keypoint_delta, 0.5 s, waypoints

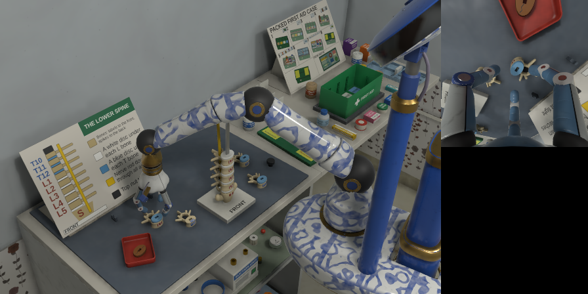R -207 1209 1271, 0 100 1, -73 0 69, 57, tips 0 -36 147, 31 18 147, -32 18 147. Base. Camera 2102, 0 61 79, 100 1 0

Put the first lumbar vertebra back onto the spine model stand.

R501559502504500497497501502i501500500m500500500 B500500500
